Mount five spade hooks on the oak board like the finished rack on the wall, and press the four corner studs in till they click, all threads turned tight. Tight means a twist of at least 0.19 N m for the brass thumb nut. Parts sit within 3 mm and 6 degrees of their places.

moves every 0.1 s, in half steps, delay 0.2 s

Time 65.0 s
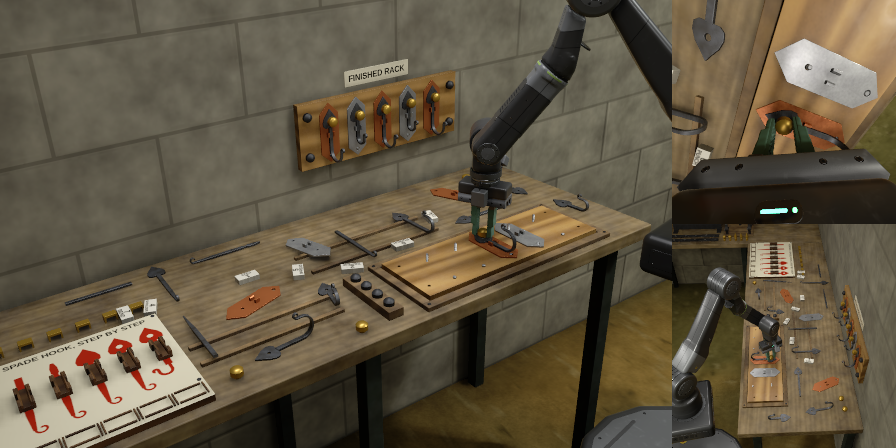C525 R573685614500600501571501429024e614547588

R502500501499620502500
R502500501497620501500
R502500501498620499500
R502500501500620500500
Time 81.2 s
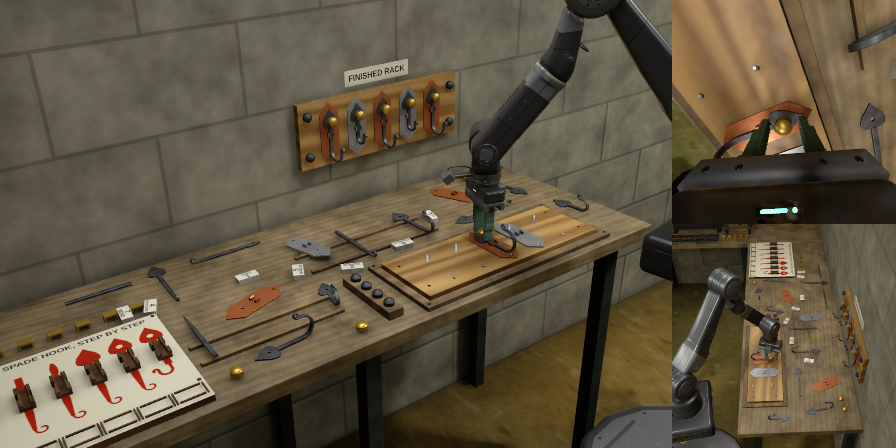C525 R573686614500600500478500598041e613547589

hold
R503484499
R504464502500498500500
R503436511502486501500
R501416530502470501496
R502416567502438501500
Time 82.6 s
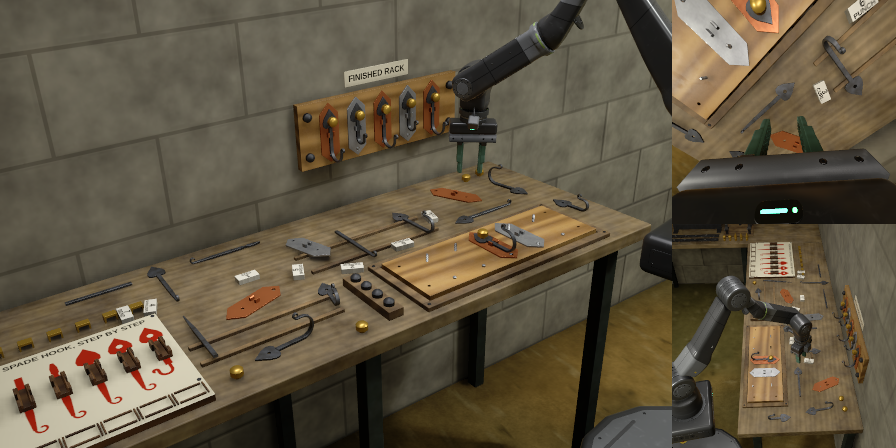C525 R573663663496600502400496492037e626544612

R499546618509398500500
R497562585507416499500
R496568548504442500500
R497554519504470500500
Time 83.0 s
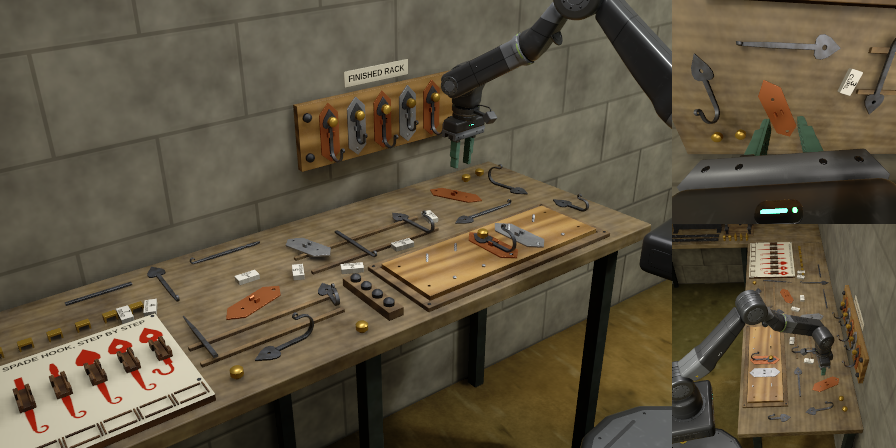C525 R572672688494600503431498428037e622558628

R499532506504490502500
R500514500502498501500
hold
hold
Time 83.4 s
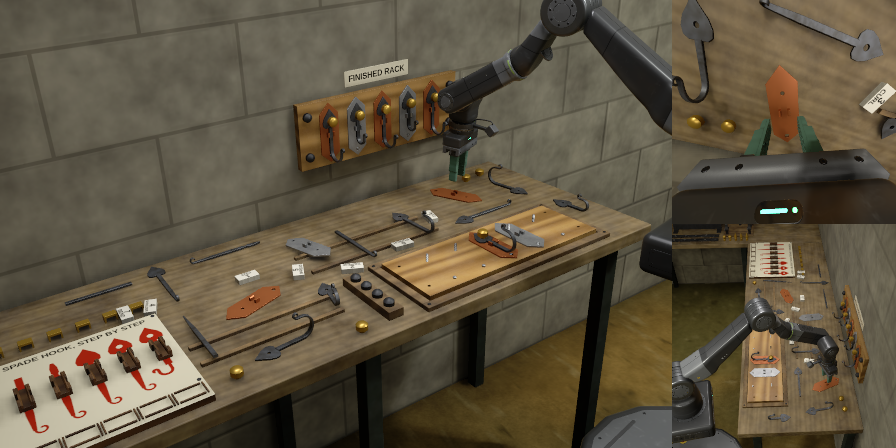C525 R572681691493600504441499419037e619564631

hold
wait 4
R501508498
R498520499
R496532500501498498500
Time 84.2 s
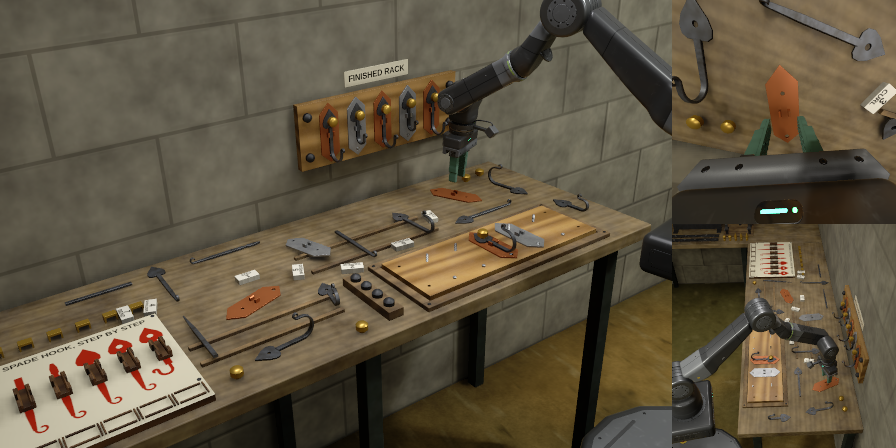C525 R571681691493600504441499419037e619564631

R497538501
R498534499
R500528500
R500518500
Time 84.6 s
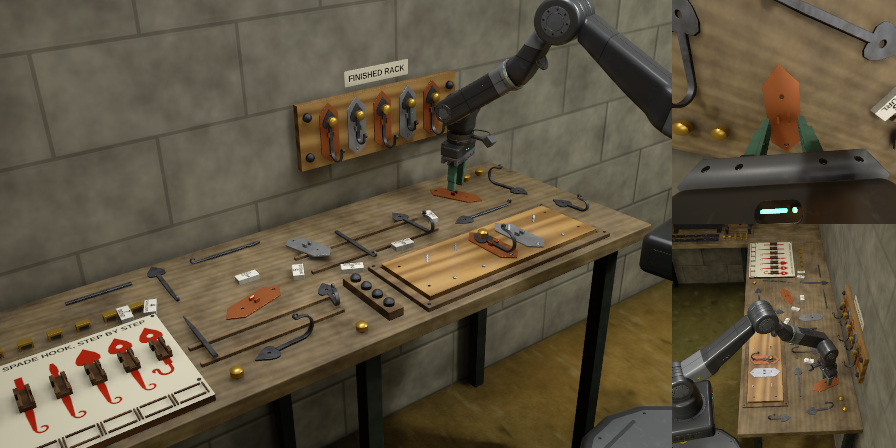C525 R571689691494600504442500419037e616569633

R500510500
R500504500
hold
hold
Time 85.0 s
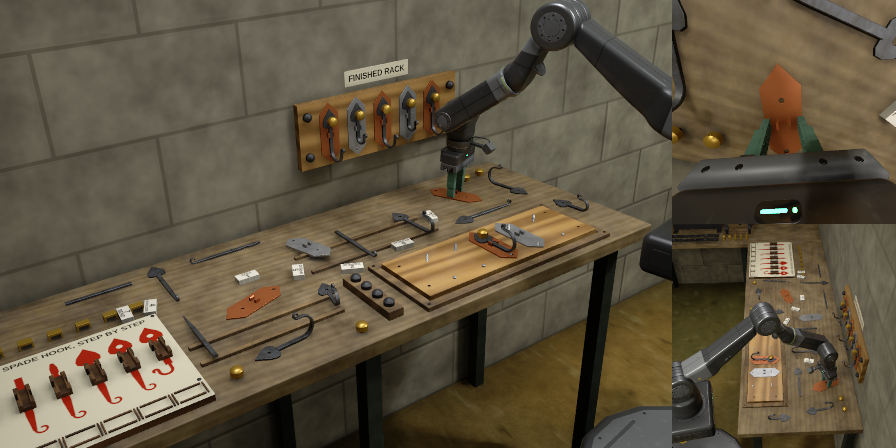C525 R570692691494600504442500419037e615571633

R503498499498500499462
hold
hold
hold
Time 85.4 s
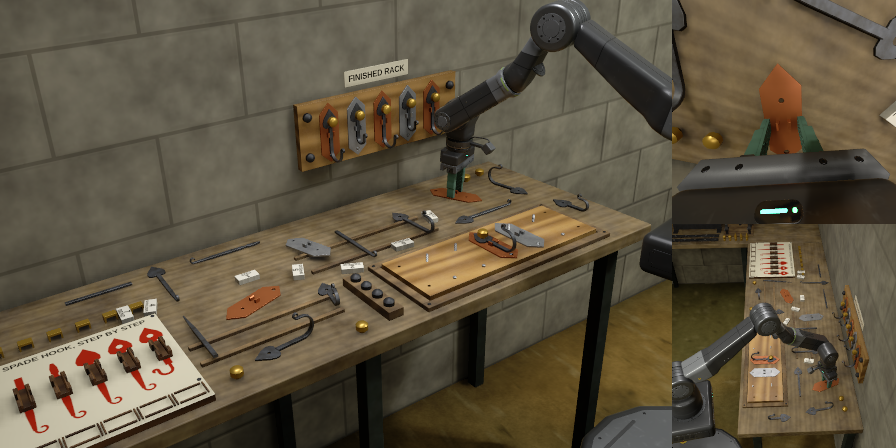C525 R570692691495600504442500419037e615572634

R501498498
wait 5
R501498498
hold
hold
R502484496
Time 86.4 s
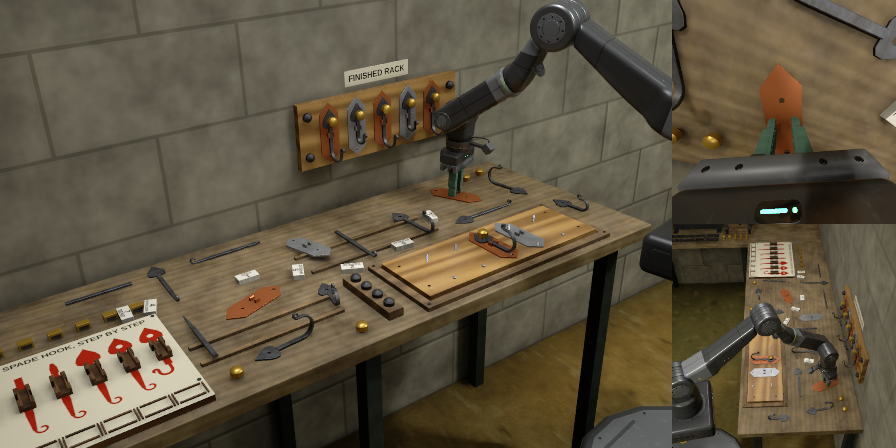C525 R570692691495600504442500419020e615572634

R505468496
R508444493
R512428486500498500500
R520422472500484500500
R529426459501464498500
